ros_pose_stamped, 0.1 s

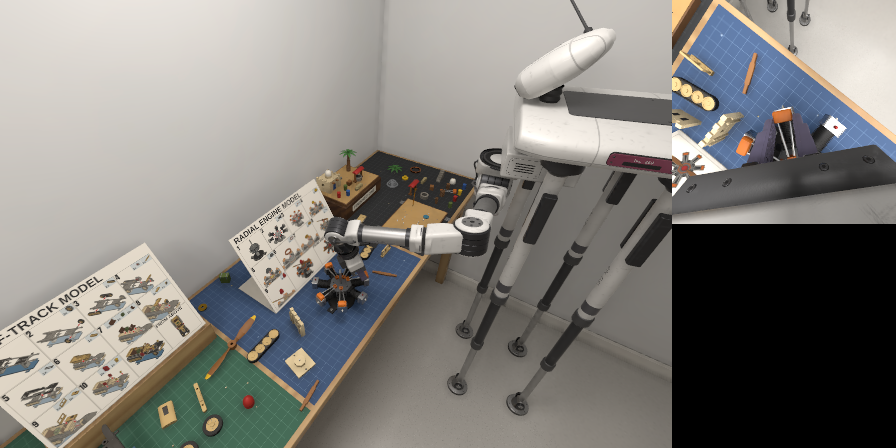R 584 377 113, -28 -21 -94, -60 80 0, 25. Base. Camera 355 1085 965, 31 -70 -65, -92 -38 -3
pose: {position: {x: 0.5838, y: 0.3770, z: 0.1125}, orientation: {x: 0.312, y: -0.933, z: 0.057, w: 0.167}}
gripper: {position: 0.0251}
base: {forward: 0.0000, left: 0.0000, turn_left: 0.000}

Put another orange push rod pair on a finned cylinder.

pose: {position: {x: 0.5838, y: 0.3770, z: 0.1105}, orientation: {x: 0.312, y: -0.934, z: 0.057, w: 0.167}}
gripper: {position: 0.0195}
base: {forward: 0.0000, left: 0.0001, turn_left: 0.000}
